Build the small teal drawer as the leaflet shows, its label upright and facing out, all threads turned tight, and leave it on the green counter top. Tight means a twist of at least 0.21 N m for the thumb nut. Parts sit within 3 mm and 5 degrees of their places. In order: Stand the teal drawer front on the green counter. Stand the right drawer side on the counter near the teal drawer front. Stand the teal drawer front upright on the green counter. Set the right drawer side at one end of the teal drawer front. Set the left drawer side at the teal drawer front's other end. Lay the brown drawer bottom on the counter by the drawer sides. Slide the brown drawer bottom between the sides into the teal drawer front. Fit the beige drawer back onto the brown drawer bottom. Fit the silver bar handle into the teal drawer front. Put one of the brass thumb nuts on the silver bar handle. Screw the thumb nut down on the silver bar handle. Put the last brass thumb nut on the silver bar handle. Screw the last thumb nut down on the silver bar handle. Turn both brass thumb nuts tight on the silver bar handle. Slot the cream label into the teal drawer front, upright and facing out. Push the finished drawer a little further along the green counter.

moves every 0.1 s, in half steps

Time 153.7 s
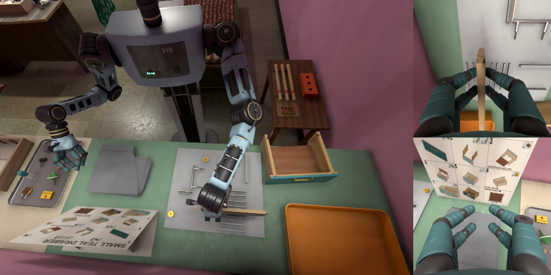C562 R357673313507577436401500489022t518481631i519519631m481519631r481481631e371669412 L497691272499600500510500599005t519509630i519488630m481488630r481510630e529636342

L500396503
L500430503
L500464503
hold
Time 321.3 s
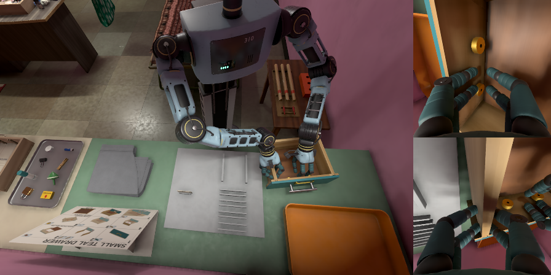C562 R566715312529586459596472510008t518487630i519512630m481515630r481491630e480637329 L601721314506585448492553585014t519515631i519485631m481485631r481515631e624655413

L566468506
L590488508
L596506507
L571526505
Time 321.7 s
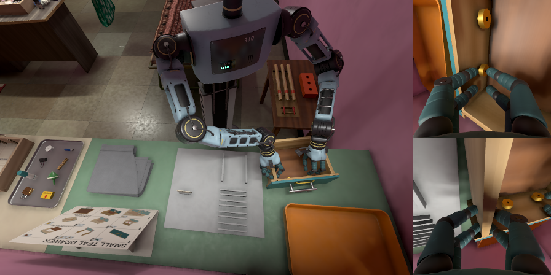C562 R566715312529586459596472510008t518487630i519512630m481515630r481491630e480637329 L614716315505585448492552585014t519515631i519485631m481485631r481515631e629650416

L536540504
L499532502
L472516500
L457504501
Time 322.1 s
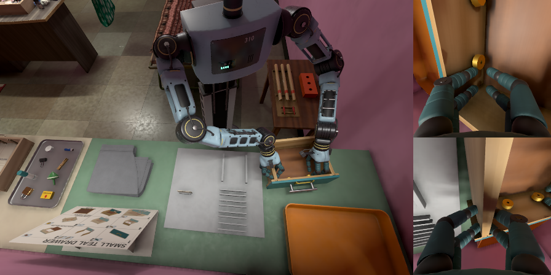C562 R566715312529586459596472510008t518487630i519512630m481515630r481491630e480637329 L618722315505585448492553585014t519515631i519485631m481485631r481515631e628651416

L453504500e488512490
L452506499i500500501
L453504497
L453498497
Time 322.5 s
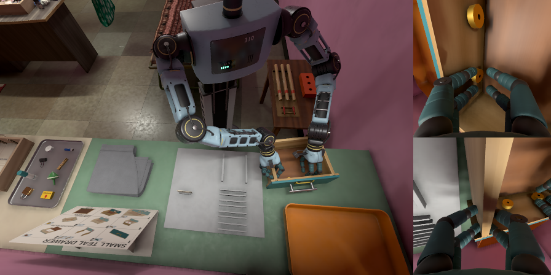C562 R566715312529586459596472510008t518487630i519512630m481515630r481491630e480637329 L611722315505585448492553585015t519515631i519484631m481485631r481515631e626653415

L453492500i500501500
L448496500
L449502499
L467482499m500501500
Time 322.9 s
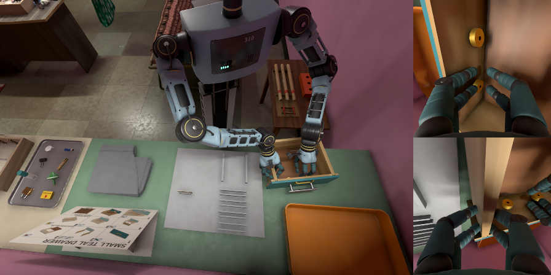C562 R566715312529586459596472510008t518487630i519512630m481515630r481491630e480637329 L603722315506585448492553585014t519515631i519485631m481484631r481515631e624655413

L493462502
L533460504
L559476508
L555492507
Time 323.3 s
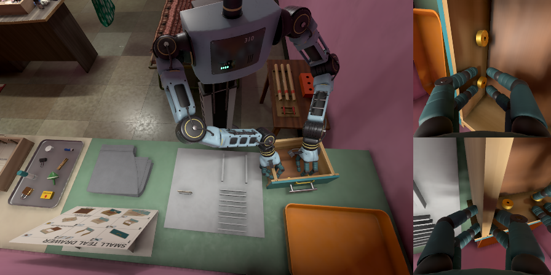C562 R566715312529586459596472510008t518487630i519512630m481515630r481491630e480637329 L606717315506585448492553585014t519515631i519485631m481485631r481515631e626653415

hold
hold
Rm500462472
L499498502
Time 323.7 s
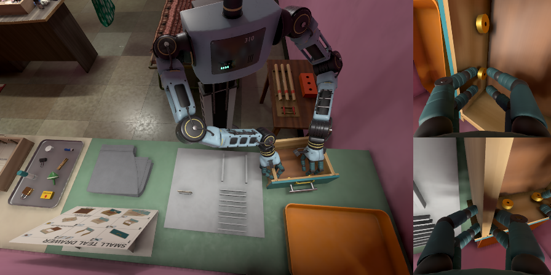C562 R566715312529586459596472510008t518487630i519512630m481515630r481491630e480637329 L610717315505585448492553585014t519515631i519485631m481485631r481515631e628651416

hold
hold
L534498500500502500500
L564502499500504500500
L564520499
